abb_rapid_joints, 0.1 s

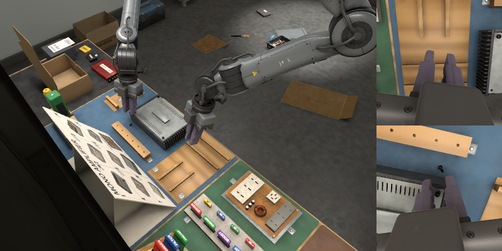R joints -4 20 -46 87 -5 -58 32, 323 -99 80, 24 6 -97, 37 -93 3, 20. L joints -10 46 -50 108 -4 -51 56, 276 208 133, 33 -7 -94, -20 -98 0, 17. Torso joints 768. Base. Camera 645 677 868, -40 -53 -75, -74 66 -7
T_ROB_R: MoveAbsJ [-4.0,20.2,-45.9,87.5,-5.3,-57.9,32.0], vmax, fine, tool0;
T_ROB_R: g_MoveTo 19.5;
T_ROB_L: MoveAbsJ [-10.2,46.0,-50.4,107.9,-4.2,-51.4,56.5], vmax, fine, tool0;
T_ROB_L: g_MoveTo 16.7;
Set_torso [767.9];
Set_base [0.0,0.0,0.0];

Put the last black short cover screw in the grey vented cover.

T_ROB_R: MoveAbsJ [-1.7,10.8,-34.1,80.5,-14.5,-67.0,35.4], vmax, fine, tool0;
T_ROB_R: g_MoveTo 21.0;
